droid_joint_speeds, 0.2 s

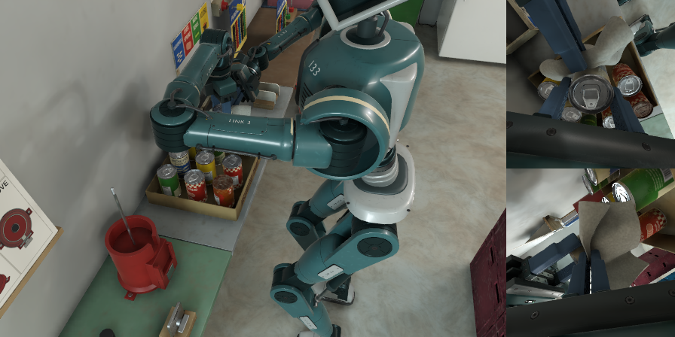R joints 47 69 -73 124 -28 24 -164, 364 -79 979, 17 97 -19, -34 -12 -93, 4. L joints 93 10 -88 102 -87 92 135, 373 -35 989, 1 1 -100, -69 73 0, 53. Torso joints 394. Base. Camera 50 829 1692, 19 -68 -71, -97 -24 -3

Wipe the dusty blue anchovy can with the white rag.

[0.00, 0.00, 0.00, 0.00, 0.00, 0.00, 0.00, 1.00, 0.14, -0.01, 0.14, -0.07, 0.19, 0.14, 0.20, 0.62, 0.000, 0.000, 0.000, 0.00]
